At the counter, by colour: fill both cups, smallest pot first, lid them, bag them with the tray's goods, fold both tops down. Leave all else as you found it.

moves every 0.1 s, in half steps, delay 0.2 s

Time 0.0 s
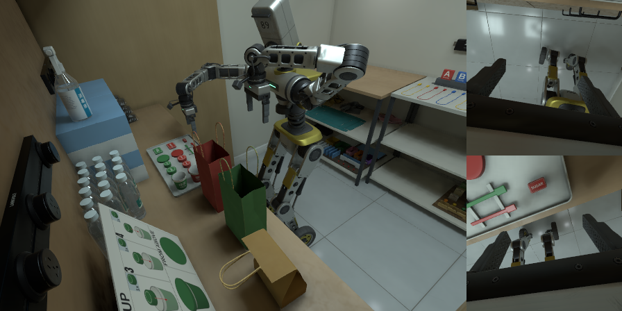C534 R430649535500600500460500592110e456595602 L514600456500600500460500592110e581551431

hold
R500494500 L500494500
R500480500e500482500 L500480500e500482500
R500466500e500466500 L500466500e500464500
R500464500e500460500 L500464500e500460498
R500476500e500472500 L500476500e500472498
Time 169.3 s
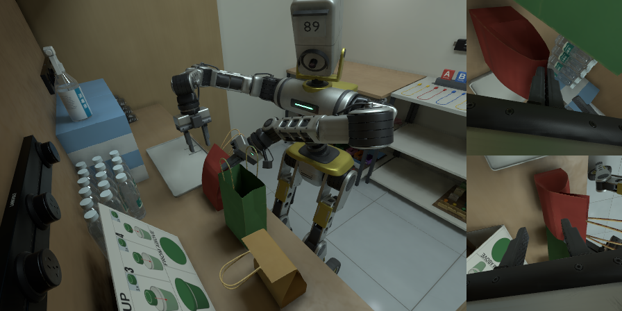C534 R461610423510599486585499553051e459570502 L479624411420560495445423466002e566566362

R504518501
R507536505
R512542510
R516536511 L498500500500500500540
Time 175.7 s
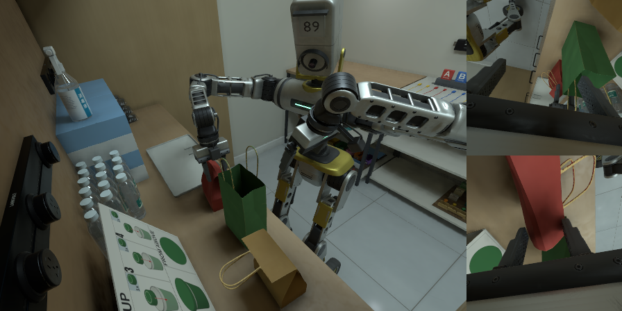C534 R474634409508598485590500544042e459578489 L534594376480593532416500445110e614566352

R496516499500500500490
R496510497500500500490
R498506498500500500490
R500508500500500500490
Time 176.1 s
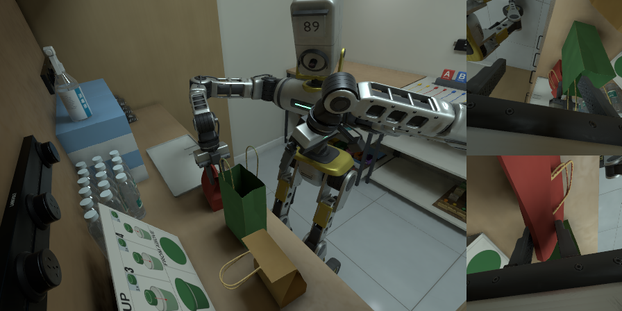C534 R473637408508598484590500544023e459579489 L534594376480593532416500445110e614566352

R500506500500500500490
R498506500500500500490
R498502498500500500493
R500502500500500500493
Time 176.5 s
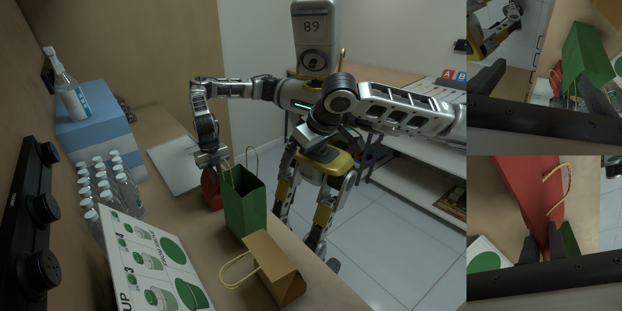C534 R473638408508598484590500544006e458580488 L534594376480593532416500445110e614566352

hold
hold
hold
hold
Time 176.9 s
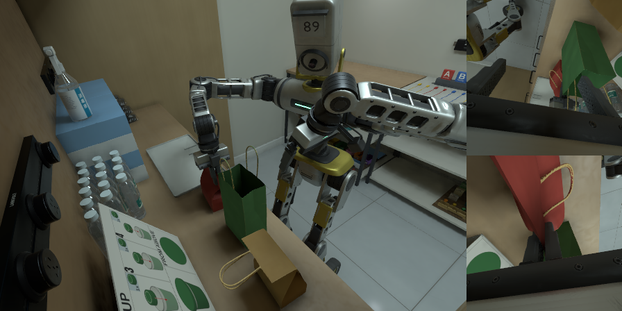C534 R473638408508598485590499544005e458580488 L534594376480593532416500445110e614566352

R512500504500500500535
R521500510500500500540
R520500512500500500540
R517500509500500500540e501488504
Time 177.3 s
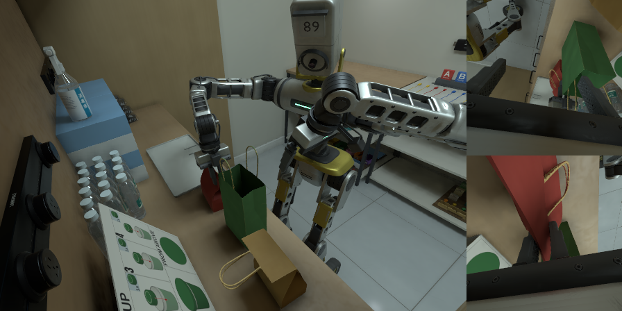C534 R475638409508599485590499544045e458580489 L534594376480593532416500445110e614566352

R510500504500500500540e502488502
R504498501500500500525e500498502
hold
R500496500 L496502497
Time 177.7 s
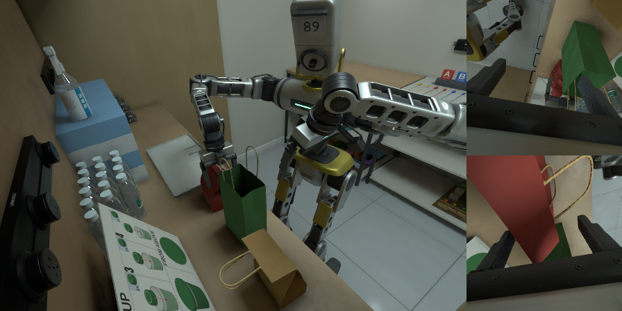C534 R478638411508598485590499544110e459578489 L534594376480593532416500445110e614566352

R500472500 L478510488504500503500
R500442500 L453520476509500506500
R498418500 L433530466513500508500
R498406498498500500500 L421534460514498511500e448514493
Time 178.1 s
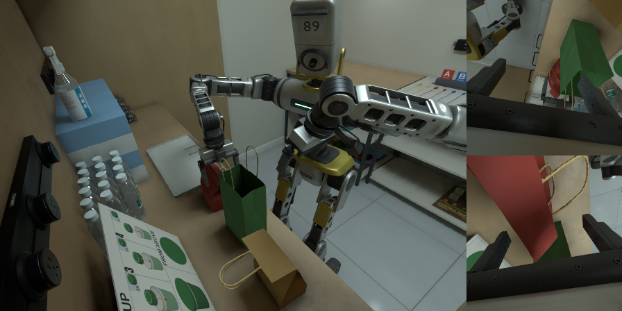C534 R478630411508598485590500544110e459576490 L528597373477591536416501445110e611567351

R507412485494498497500 L416536457514498511500e442518494
R514426468489494494500 L418534458514500511500e438522496
R521444447481488491500 L429530466512500510500e443520499
R527458434476486486500 L448522473511500508500
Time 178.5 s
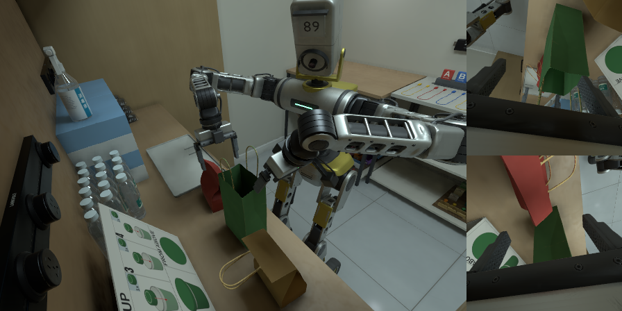C534 R479614407511598481589500546110e461569489 L513604365472585544416501445110e598571349

R529466434476486486500 L472510485
R524472443478488488500 L490502496
R514484468
R504494488494498497500 L500500500
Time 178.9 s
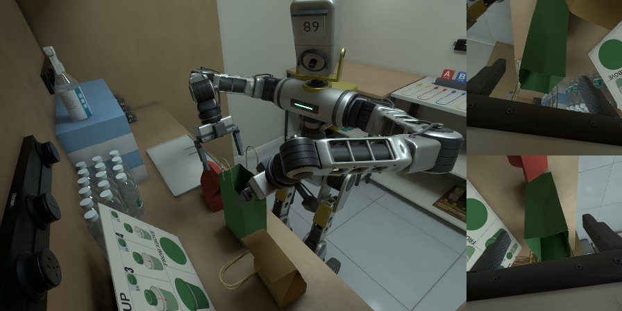C534 R485606393523591466584500555110e462571483 L505607361469582548416501445110e592573349

hold
hold
R507522495 L494518513
R512544488 L487536526
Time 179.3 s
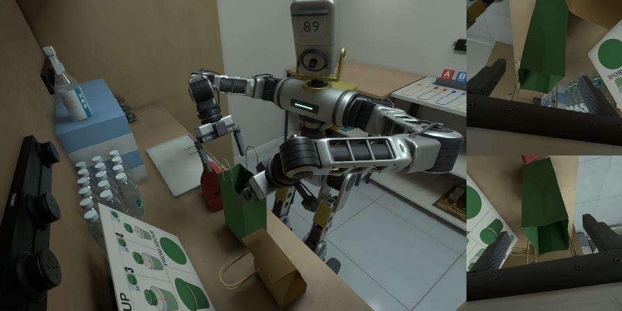C534 R485605393524590465583500555110e462571482 L505607361469582548416500445110e592573349

R515554484502502500500 L483546532
R513548482e502510486 L483544530500500502500
R513546484 L483542528
R511540486500500502470 L486536522500500500470
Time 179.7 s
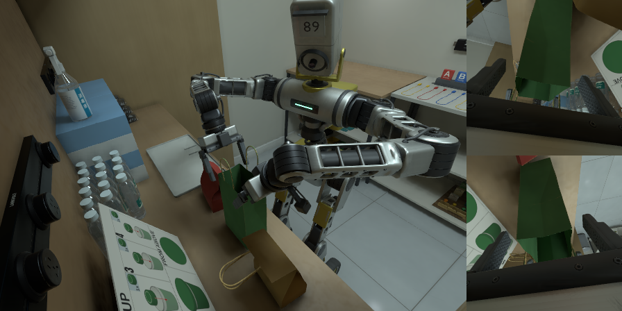C534 R488615390523591465584500554110e462575479 L502615367469582548416500445110e591576349

R506526491 L492522513
R503510496498500500460 L497510504500500500460
R500504500500500500490 L500504500500500500490
R500504500500500500490 L500504500500500500490
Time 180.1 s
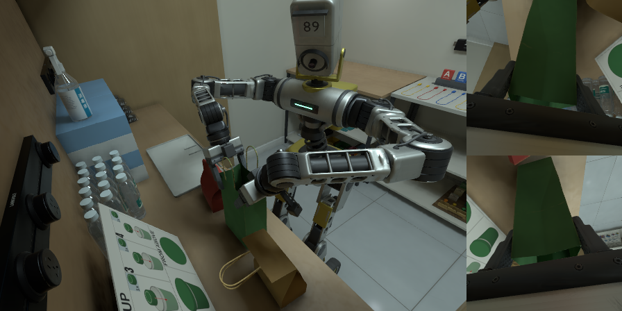C534 R489621388523591465584500554059e462577478 L500620370469582548416500445055e589578349

R498504500500500500490 L500504500500500500490
R500504500500500500490 L500506500500500500490
R500504500500500500490 L500504500500500500490
R500506500500500500490 L500506500500500500490
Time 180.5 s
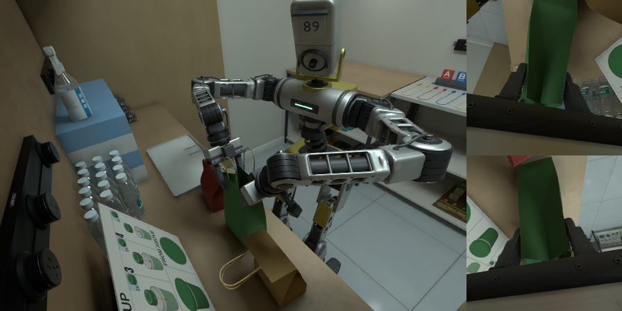C534 R489622388523591464584500554049e462577478 L500621370469582548416500445052e589578349

R500506500500500500490 L500504500500500500490
R500504500500500500490 L500504500500500500490
R500502500500500500490 L500502500500500500490
R500502500500500500490 L500502498500500500490
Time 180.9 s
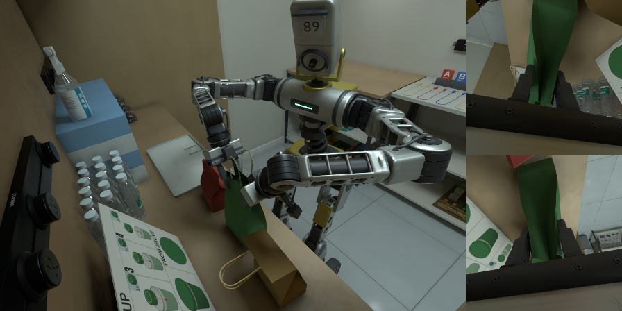C534 R489622388523591464584501554039e462577478 L500622370469582548416500445032e589579349

R500500500500500500490 L500500498500500500490
R500500500500500500490 L500500500500500500490
R500500500500500500490 L500500500500500500494
R500500500500500500490 L500500500500500500494
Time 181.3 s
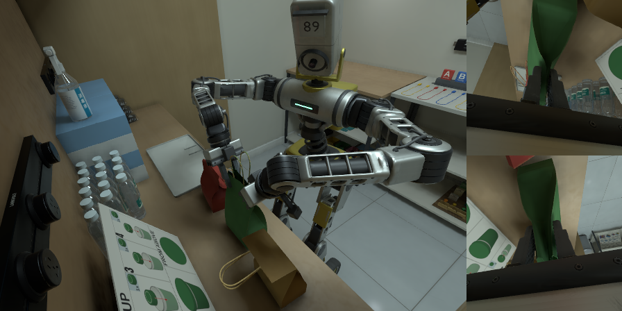C534 R489623388523591464584501554019e462577478 L500622370469582548416500445012e589579349

R500500500500500500491 L500498500500500500495
hold
R500500500500500500495
hold
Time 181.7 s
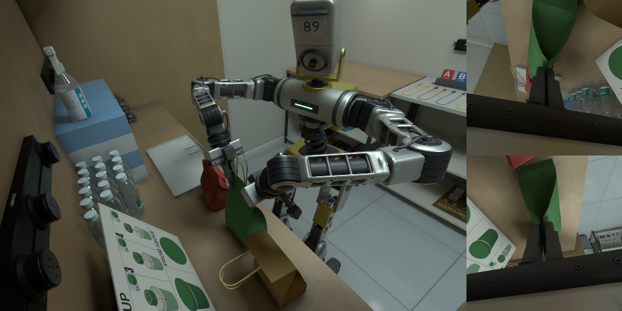C534 R489623388523591464584501554002e462578478 L500622370469582548416500446002e589579349

hold
R502500500497500506500 L500500500497500508500
R504500503492500513500 L502500502491500515500
R506500503486500522500 L506500503486500522500
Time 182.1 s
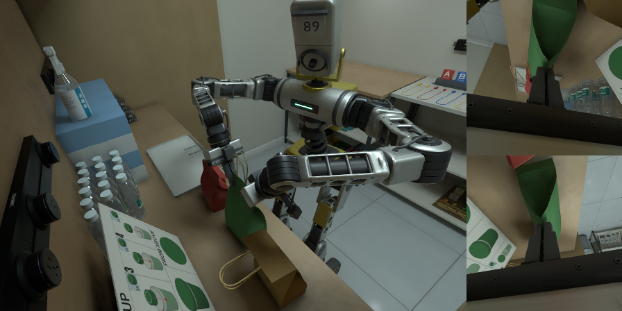C534 R489623388521591464584502554002e462577478 L500622370467582547416498446002e590579349

R506500503481500529500 L508500503481500529500
R508502503478500533500 L508502503480500533500e556498495
R507500505478500533500 L506502503478500533500e555500497
R505502505478500533500 L506502503478498533500
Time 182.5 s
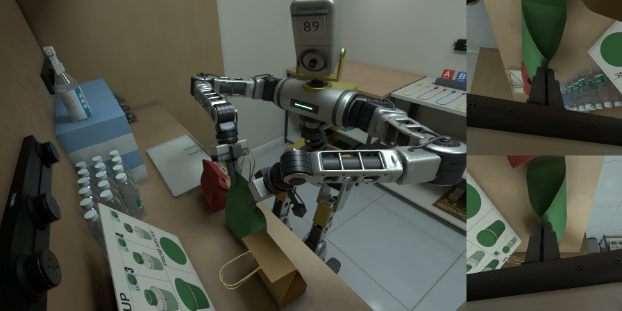C534 R490623388504588452581525553002e462573482 L501623371451579537419475447002e600579347

R506504503480500533500 L506504503478498533500
R508504503480500535500 L506504503478500533500
R507504505478498535500 L506506503478500533500
R505506505478498533500 L504506503478500533500
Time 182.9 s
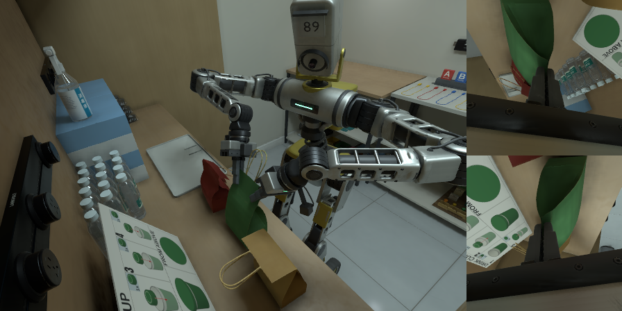C534 R492623389483577439572552546002e462570483 L503623371433570525429448453002e611581347

R506506503481500529500 L504508501479500531500
R506504501484500526500e505504481 L504508501484500526500
R504504501486498520540 L502506500489498518500
R502502500492498511540 L500504500492498509500
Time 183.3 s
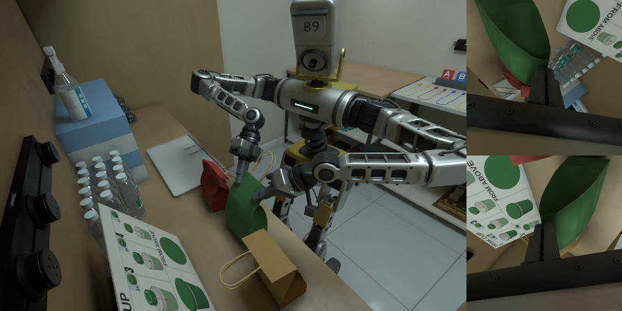C534 R493624390467562429557573537002e463571480 L504624372418555516443427463002e618585348

R502502500498500502540
R502502498500500500540
R502502498502498500540
R500500500502498500536
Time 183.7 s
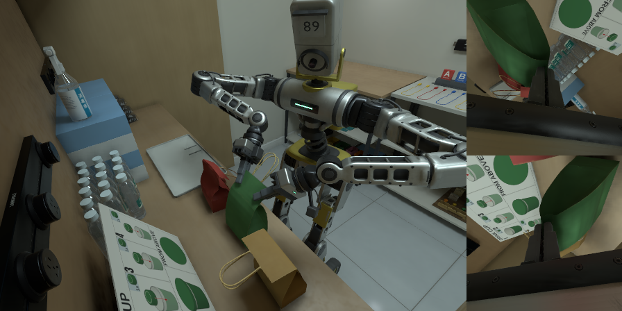C534 R493625390465558426554577534029e463572479 L504624373416552514447423465002e620586348

hold
R498500500 L500502498500500500500
R500498502
R509484520
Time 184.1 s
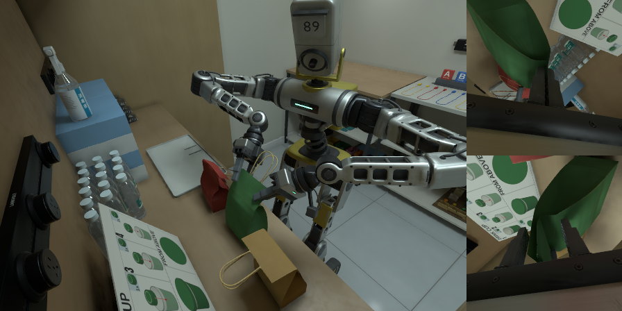C534 R493625390465558427553577535050e463572479 L504624372416552514447423465002e620586348

R519466542
R523454555
R517452554502502498500
R499466530512504490500e504466535
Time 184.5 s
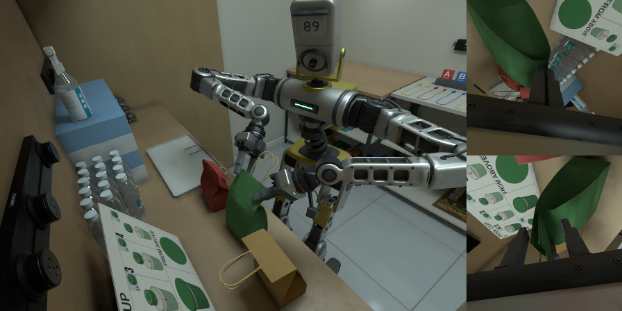C534 R496618397465558426553577535050e463568483 L504624372416552514447423465002e620586348

R481480503521504481500e503472529
R468486486526504478500
R461488481526504476500
R461488479526504476500
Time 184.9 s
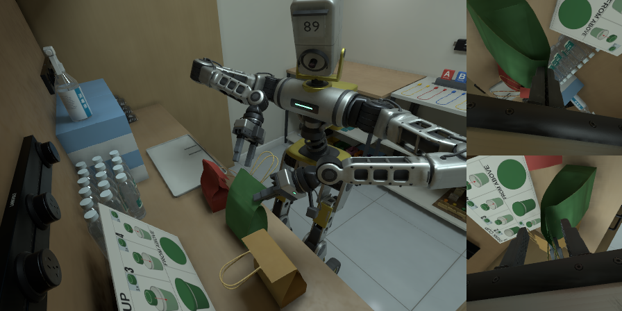C534 R494613400470571436562565543050e463562489 L504624372416552514447423465002e620586348

R461488479526504476500
R463488480526504476500
R463488480526506476500
R469490479526506476500
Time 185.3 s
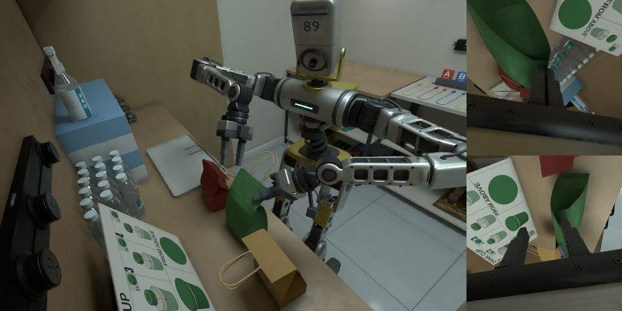C534 R485610396482586452574544552050e464563487 L504624372416552514447423465002e620586348

R480494476526504476500
R493498470526504478500
R506502465526504478500
R521506461524504478500 L500502500
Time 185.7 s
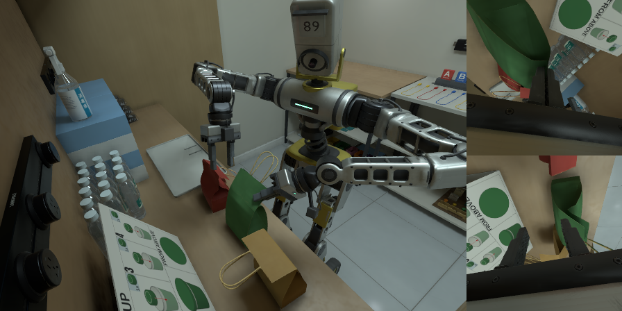C534 R481609391497596471581520555050e467564477 L504624372416552514447423465002e620586348

R527510462521504481500
R518508477514504490500
R506502491505502497500
hold
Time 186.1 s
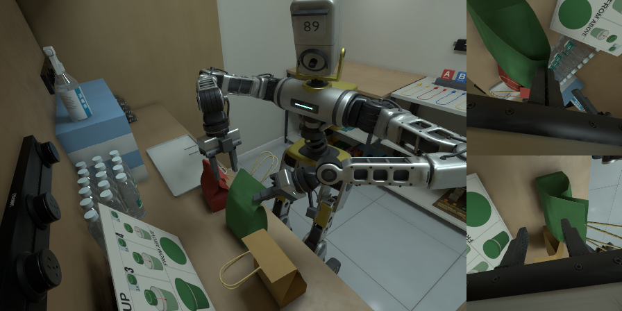C534 R485610383509599486584500555050e474566463 L504624372416552514447423465002e620586348

hold
R504518503
R509534506
R512540510
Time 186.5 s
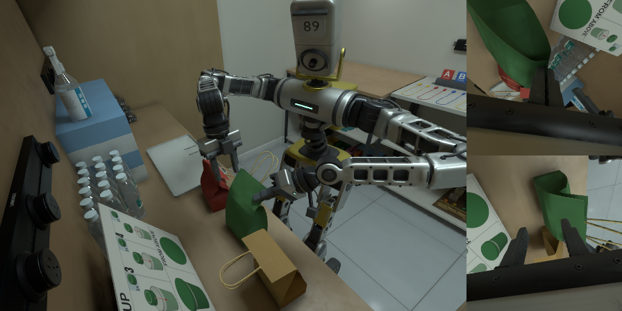C534 R486611384509599486584500555050e473567463 L504624372416552514447423465002e620586348

R514536511500500500503 L500500500500500500540
R516532511 L500500500500500500540
R515528509500500500504 L500500500500500500540
R511522508 L498500500500500500540
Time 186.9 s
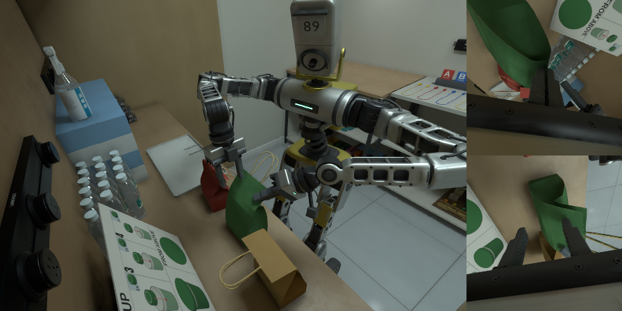C534 R489619386509599486584500555053e471570465 L504624372416552514447423465032e620586348

R509518506500500500504e497500506 L500500500500500500540
R506516503e499498504 L500500500500500500540
R506516503500500500504 L504496499500500500535
R504522503 L527482494
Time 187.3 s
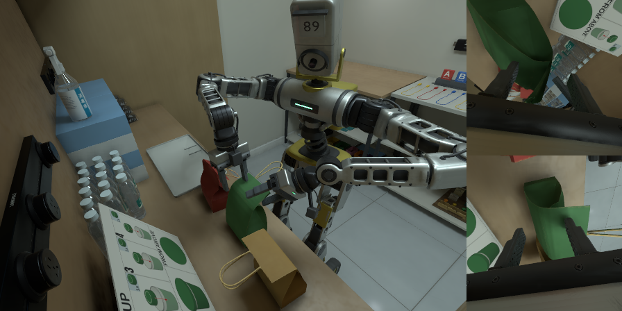C534 R491623387509599486584500555061e470570465 L504624372416552514446423465084e620586348

R504528503 L552468491500500498500
R504532503 L565466489499502492500
R502536500500500500494 L565472489501504482500
R496536497 L561478488503506472500
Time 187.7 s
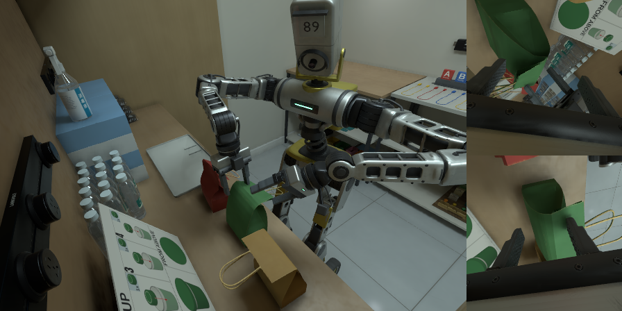C534 R491630388509599486584500555065e469573466 L515618370418556514443426465110e629586351

R494534497500500500492 L561482488504508464500
R493530495 L563486486504510462500
R491526494500500500490 L565486487503510460500e504482503
R494520497500500500490 L565484487503508460500e498478502
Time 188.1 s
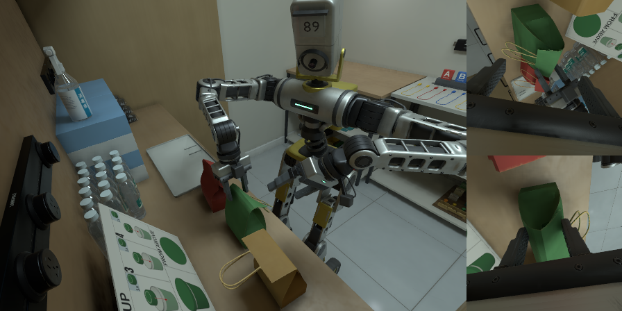C534 R490636387509599486584500554051e469576465 L526615368433571520427440467110e635584353

R500512500500500500490 L565482487503508460500
R500506500500500500490 L565482487505508460500
R500502500500500500490 L565482485503508460500
R500500500500500500490 L565482485502508462500
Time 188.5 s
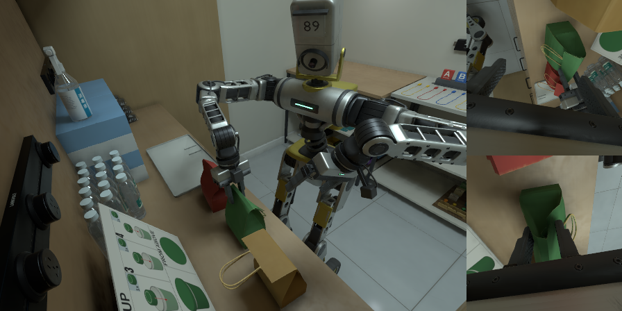C534 R490638387510599486584500555031e469578465 L541611366457587525411464470110e634581354

R500498500500500500490 L565482487502508462500
R500498500500500500490 L561482486502508462500
R500498500500500500493 L555482487502506466500
R500500500500500500494 L534488492502504478500
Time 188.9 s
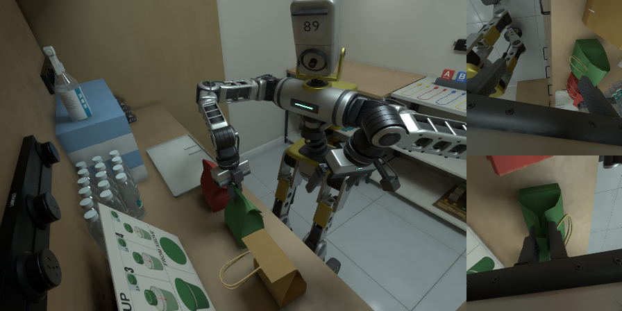C534 R490638387510599486584500555009e469578465 L556607362486595529403494476110e632578353

hold
hold
hold
hold
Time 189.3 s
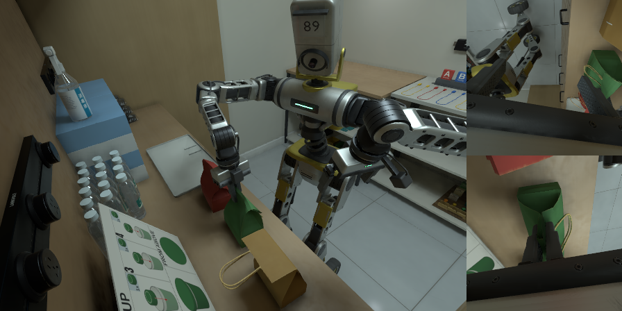C534 R490638387510599486584500555007e469578465 L559606362493595530403500477110e631577353

hold
R509500506500500502534
R518500513500500502540
R520500514500500500540
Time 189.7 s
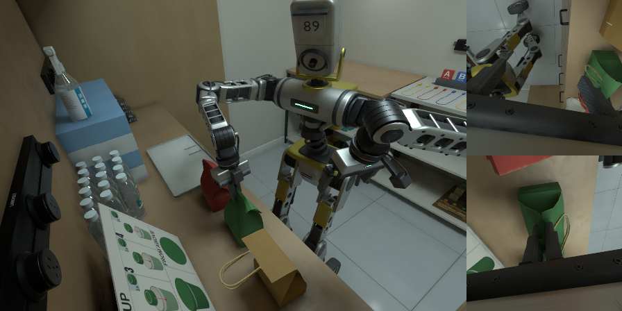C534 R491638387509599486584500555027e469577465 L559606362493595530403500477110e631577353

R516500511500500500540
R509500506500500500540
R504500503500500500529
hold
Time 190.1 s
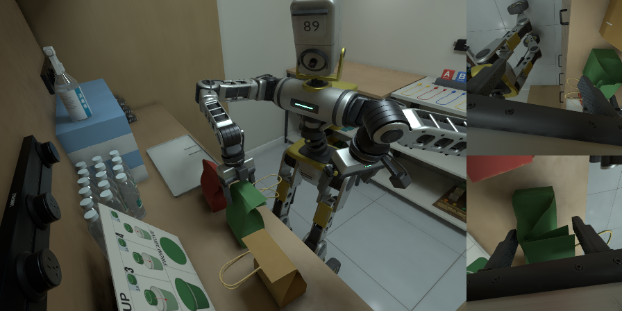C534 R494638389509599485584500555092e468577466 L559606362493595530403500477110e631577353

R500496500
R500472500
R500446500
R500424500
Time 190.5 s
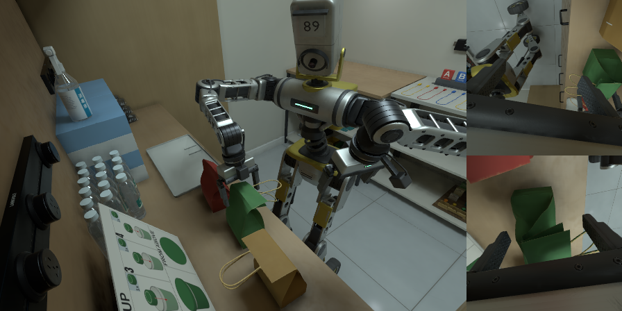C534 R494636389509599486584500555110e468576466 L559606362493595530403500477110e631577353

R501412496500500500495
R508418479
R515436460500500500491
R523468435
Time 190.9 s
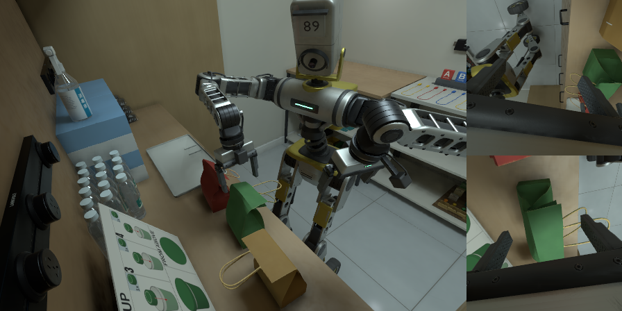C534 R495619388509598485584500555105e471568466 L559606362493595530403500477110e631577353

R528492419
R527504425
R520504442
R512502467
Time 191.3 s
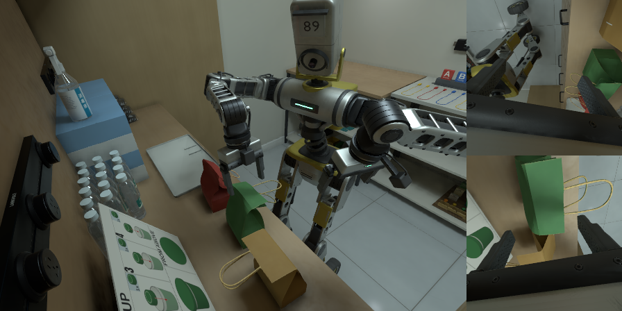C534 R500615373509599486584500555096e482568452 L559606362493595530403500477110e631577353

hold
hold
hold
R496504499500502500488
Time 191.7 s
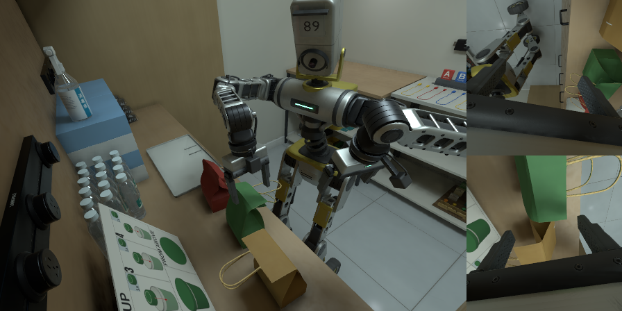C534 R502615369509598485584500555096e486569448 L559606362493595530403500477110e631576353

R486522498500510500500
R478540496500518500500
R482550497500516500500
R492550499500506500480
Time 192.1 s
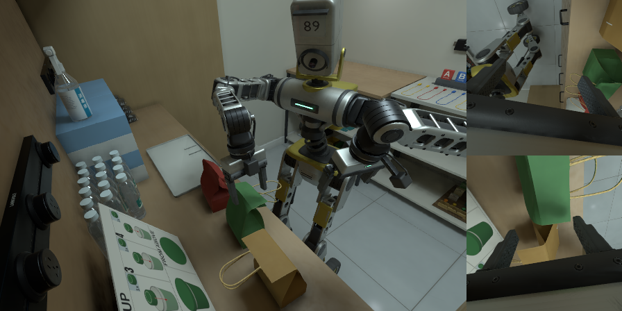C534 R499620369508598485587500549084e485571448 L559606362493595530403500477110e631577353

R504548503
R511546506500500500488
R509542506
R506536503500500500490
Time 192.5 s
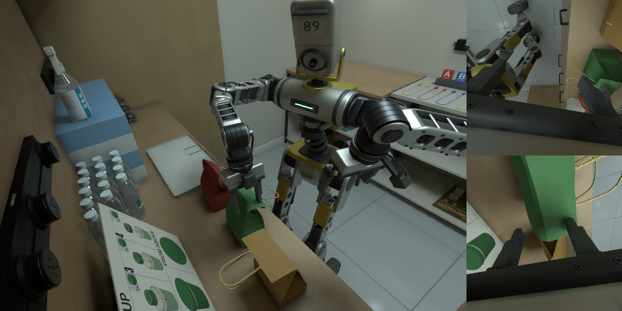C534 R499631369508598485589500546052e483576449 L559606362493595530403500477110e631577353

R500528500
R496522497500500500490
R496516497500500500490
R498510498500500500490
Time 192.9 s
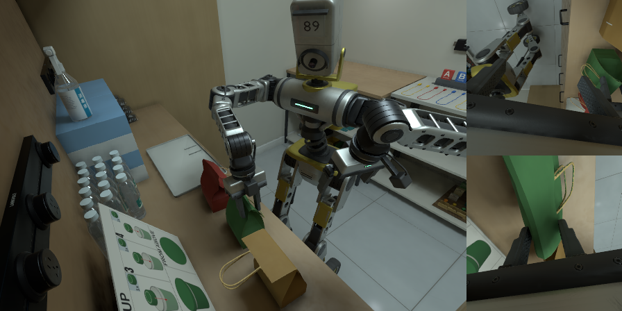C534 R499636369508598484589500546032e482579449 L559606362493595530403500477110e631577353

R498508500500500500490
R498506500500500500490
R500506500500500500490
R500504498500500500493
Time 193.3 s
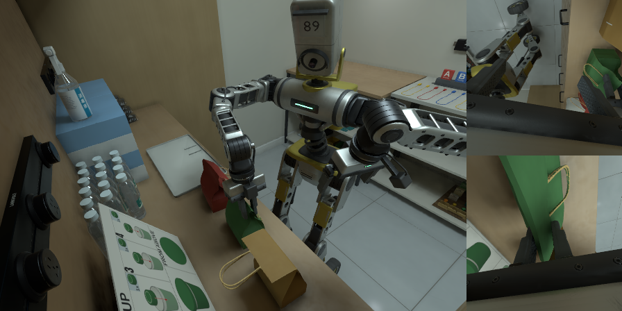C534 R499638369508598485589500546013e482580449 L559606362493595530403500477110e631577353

R500502500500500500493
R500500500
hold
hold
